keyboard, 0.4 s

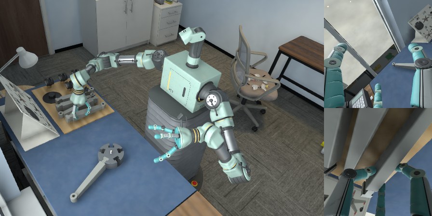R -365 1117 1153, -7 100 -6, 69 1 -73, 51, tips 0 -13 144, 32 30 147, -32 31 147. L 72 806 702, -97 8 -22, -22 4 97, 142, tips 0 82 147, 71 -41 147, -71 -41 147. Base. Camera 1172, 8 66 75, 99 -12 0

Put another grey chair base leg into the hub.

R> d57 r42 s37 e3 x15
